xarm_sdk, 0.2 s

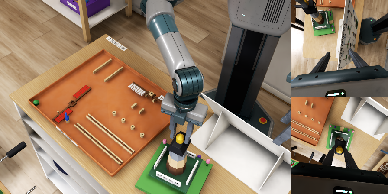R 768 -123 1080, 1 0 -100, 5 100 0, 38. L 660 169 1131, -2 -22 -98, -99 12 0, 80. Base. Camera 1408 9 2042, -60 -24 -77, -38 93 1
right.set_servo_cartesian([767.9, -122.9, 1079.9, 179.8, 0.4, 177.2])
right.set_gripper_position(251)
left.set_servo_cartesian([660.2, 169.3, 1131.0, -179.9, -12.8, -96.7])
left.set_gripper_position(534)
base.move(0.0, 0.0, 0.0)

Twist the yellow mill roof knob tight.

right.set_servo_cartesian([767.3, -122.0, 1079.9, 179.9, 0.3, 177.7])
